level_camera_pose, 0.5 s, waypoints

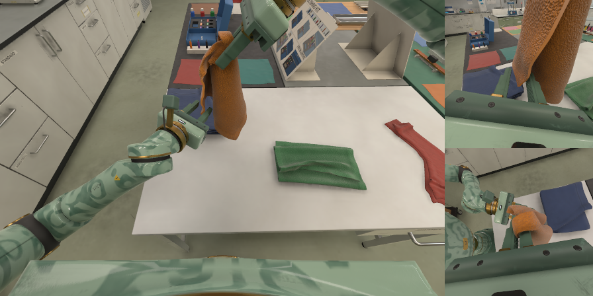R 1 186 341, -64 76 0, 0 0 100, 5. L -56 340 370, 39 22 89, 86 25 -44, 30. Base. Head 0 55. Camera 1415, 0 82 57, 100 0 0
R500546335436576500500500600005 L486585343539522589586525456030 B500500500 E500500

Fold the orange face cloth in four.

R500546335436576500499500600000 L487586344539521590586525456024 E500499
